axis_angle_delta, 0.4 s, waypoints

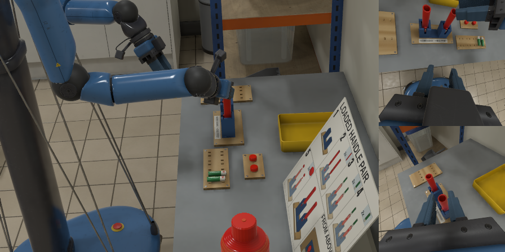R 507 -27 163, 31 75 -59, 92 -38 -1, 28. L 340 55 179, 49 -30 -82, -27 -94 19, 36. Base. Camera 509 -1600 1075, -6 84 -54, 100 2 -8

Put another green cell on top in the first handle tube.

right position: -1.5 -3.9 0.0; rotation: -0.64 -0.43 0.64 17.6
left position: 0.0 0.0 0.0
base: 0.0 0.0 0.0
